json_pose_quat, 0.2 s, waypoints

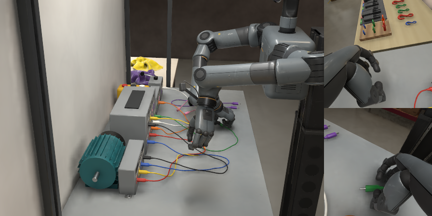R 272 -103 9, 14 -36 -92, -98 -18 -8, 10, tips 17 28 108, 26 65 109, 6 43 75, -13 40 66. L 410 470 203, 37 -5 -93, 29 -94 17, 10, tips 17 -28 108, 26 -65 109, 6 -44 75, -13 -41 67. Base. Camera 388 1640 847, 9 -91 -40, -99 -11 1
{"right": {"position": [0.272, -0.103, 0.009], "rotation": [0.094, 0.750, -0.632, 0.171], "gripper": 0.010, "thumb": [0.017, 0.028, 0.108], "index": [0.026, 0.065, 0.109], "middle": [0.006, 0.043, 0.075], "ring": [-0.013, 0.040, 0.066]}, "left": {"position": [0.410, 0.470, 0.203], "rotation": [0.058, 0.969, 0.162, 0.179], "gripper": 0.010, "thumb": [0.017, -0.028, 0.108], "index": [0.026, -0.065, 0.109], "middle": [0.006, -0.044, 0.075], "ring": [-0.013, -0.041, 0.067]}, "base": [0.000, 0.000, 0.000]}

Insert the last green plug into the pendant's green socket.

{"right": {"position": [0.272, -0.103, 0.000], "rotation": [0.093, 0.751, -0.630, 0.172], "thumb": [0.018, 0.027, 0.108], "index": [0.025, 0.065, 0.109], "middle": [0.006, 0.044, 0.074], "ring": [-0.013, 0.040, 0.067]}, "left": {"position": [0.410, 0.470, 0.202], "thumb": [0.017, -0.027, 0.108], "index": [0.025, -0.065, 0.109], "middle": [0.006, -0.043, 0.075]}}
